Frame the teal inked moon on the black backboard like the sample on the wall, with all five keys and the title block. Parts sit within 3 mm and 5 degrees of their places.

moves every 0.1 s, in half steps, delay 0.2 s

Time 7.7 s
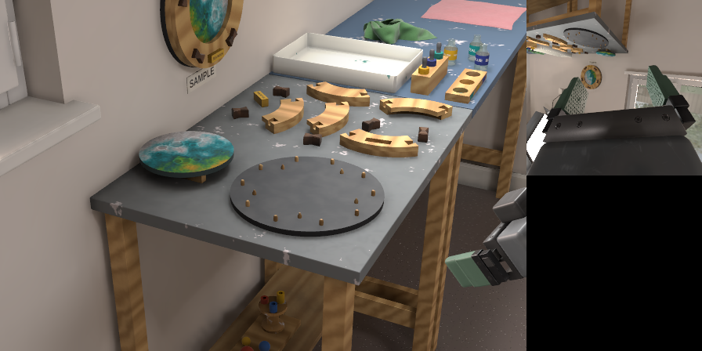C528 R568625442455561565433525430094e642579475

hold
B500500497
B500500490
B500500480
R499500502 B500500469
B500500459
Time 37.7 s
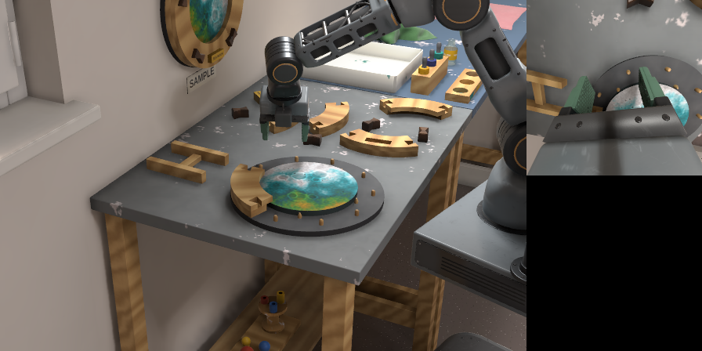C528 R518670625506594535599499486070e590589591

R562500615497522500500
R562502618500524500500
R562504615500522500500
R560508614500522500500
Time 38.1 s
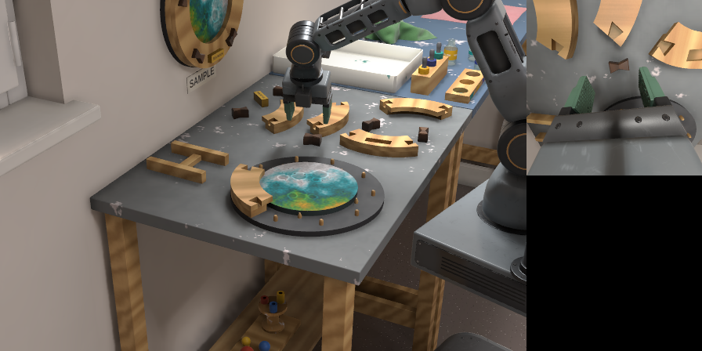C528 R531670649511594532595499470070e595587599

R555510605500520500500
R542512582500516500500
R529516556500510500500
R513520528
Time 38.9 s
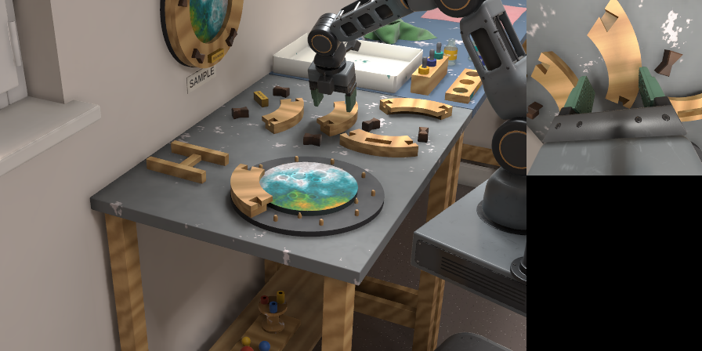C528 R543676670515595529590499457070e596590609

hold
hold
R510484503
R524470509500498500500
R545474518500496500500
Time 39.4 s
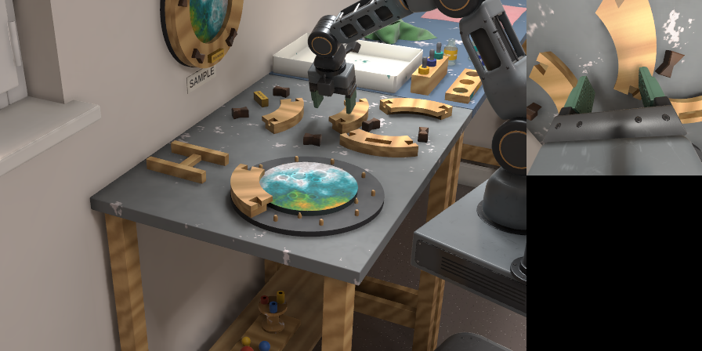C528 R543676670515595529590499457070e596590609

R555490523500496500500
R548504520500496500500
R533510513500496500500
R518518506
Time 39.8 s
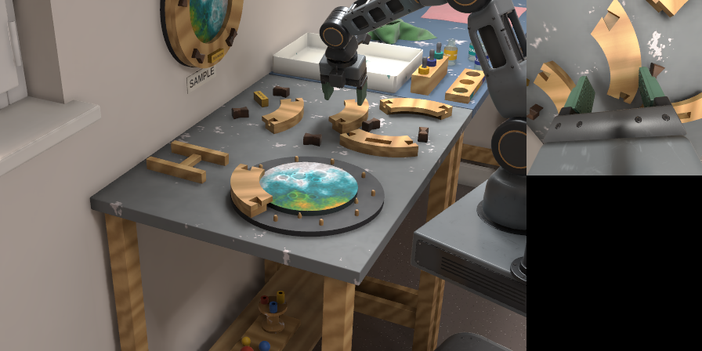C528 R552672674514595529591500459070e602587608

R506522502
R500518500
hold
R500502500
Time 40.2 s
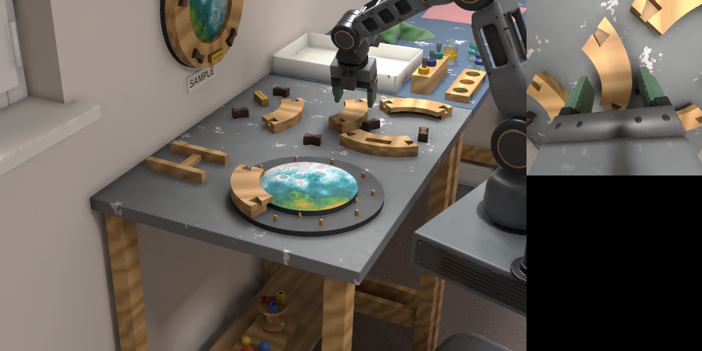C528 R555676675513595529592499461070e602587609

hold
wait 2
R502512501
R502526501
R502530501
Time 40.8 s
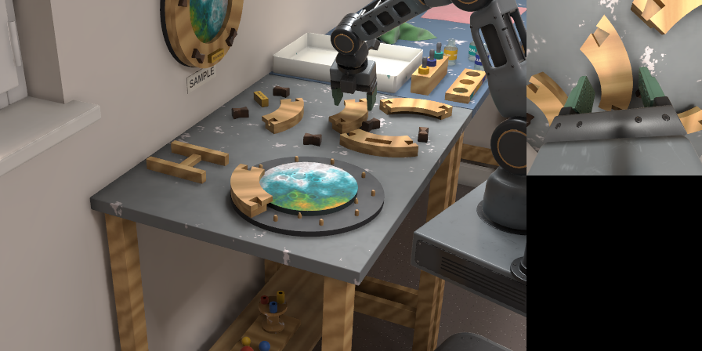C528 R555677675513595530592499461070e602587609

R500522500
R500512500
R500504500
hold
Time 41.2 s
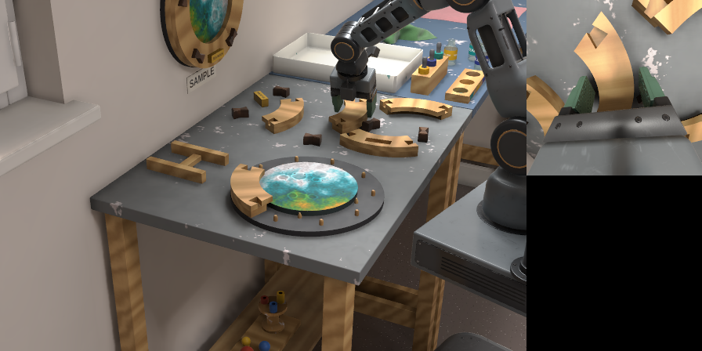C528 R555682675513595529592499461070e600589611

R500498500500500500474
R500500500
hold
hold
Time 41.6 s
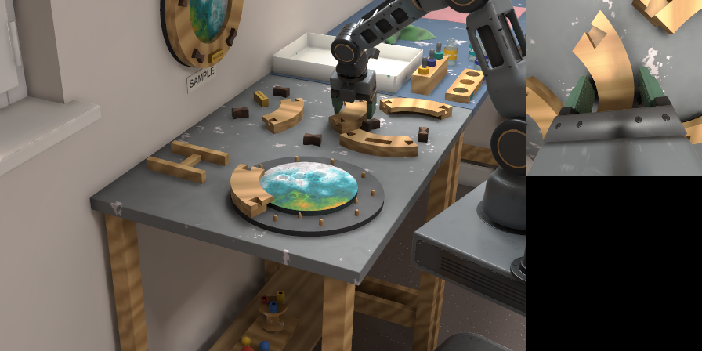C528 R555682675513595529592499461066e600589611

hold
hold
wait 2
R500488500
R500474500
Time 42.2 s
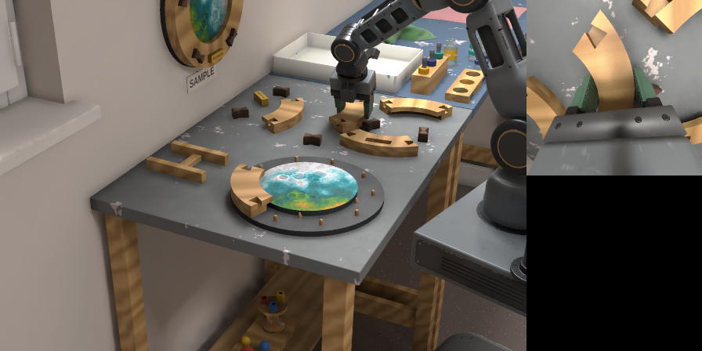C528 R555682675513595529592499461057e600589611

R500458500
R500450497500498500500
R496452482500492500500
R494464459500482500500
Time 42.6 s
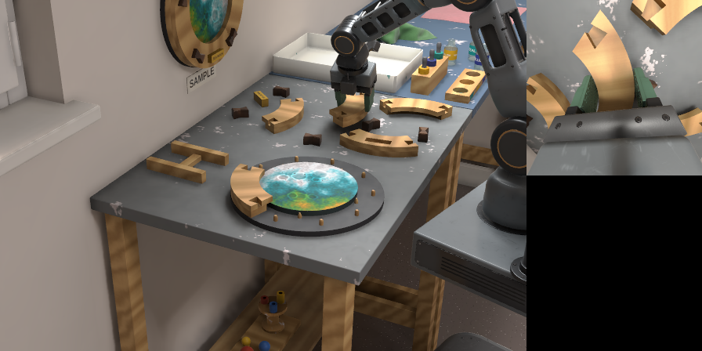C528 R555673674513595530592499462057e603587609

R490476429500466500500
R484482404500452500500
R481490385500444500500
R480496380498442499500
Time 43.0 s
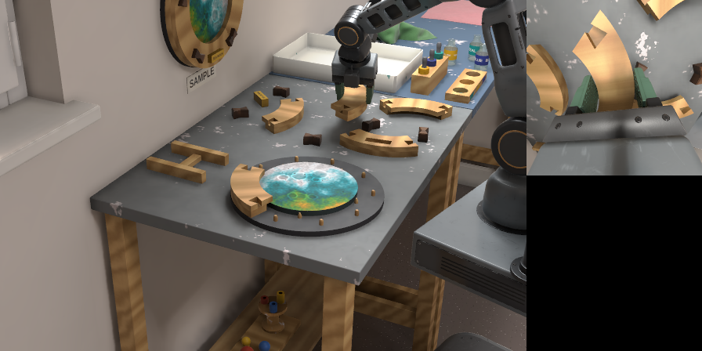C528 R553669661506595532598500482057e609582599

R483498377498442499500
R481498375500442500500
R481502375499442502500
R480504377497442500500
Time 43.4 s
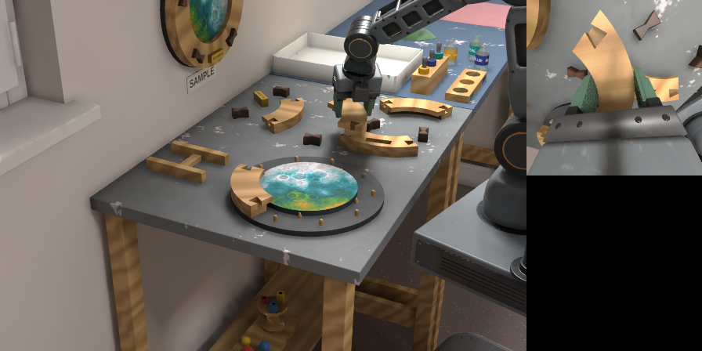C528 R549668637493594532597499523057e619579589

R480506380497442500500
R482508387498446499500
R487514410498458499500
R491520437497472500500
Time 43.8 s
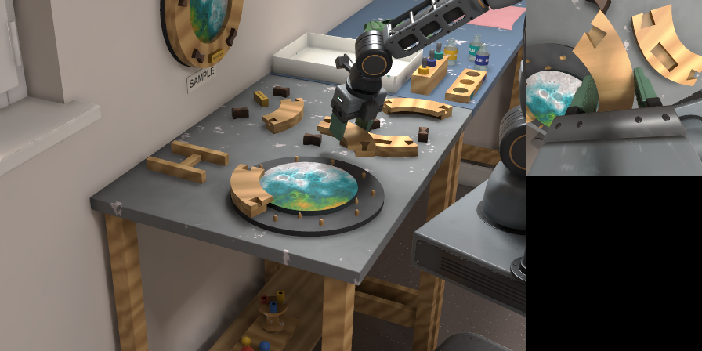C528 R545669610481595526578499563057e626578585

R495524468497484500500
R499524489
R500516500
hold
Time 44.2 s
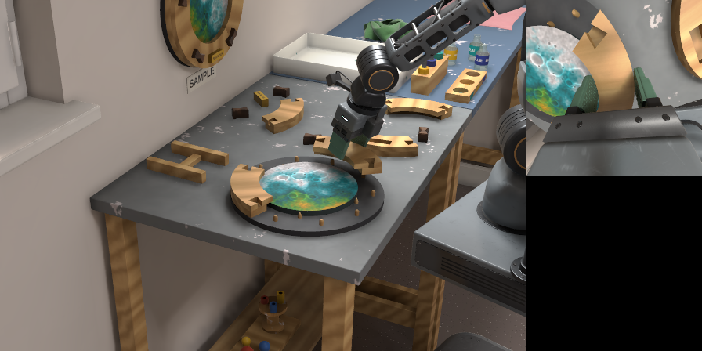C528 R544674604478595523571500570057e625578585

R500500500
hold
hold
R500500500
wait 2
R500504500
R500510500
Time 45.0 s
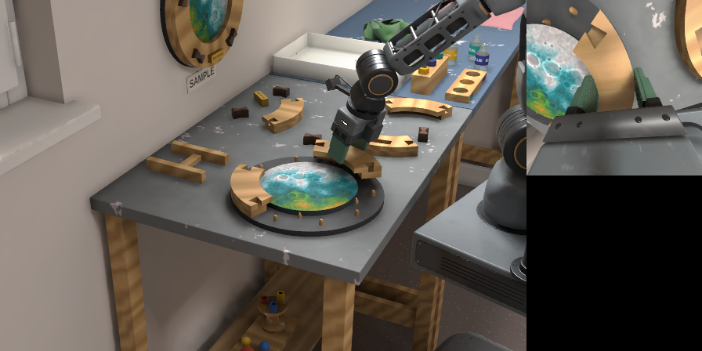C528 R544675604478595523571500570057e624578585

R500514500
R500514500
R500514500
R500516500
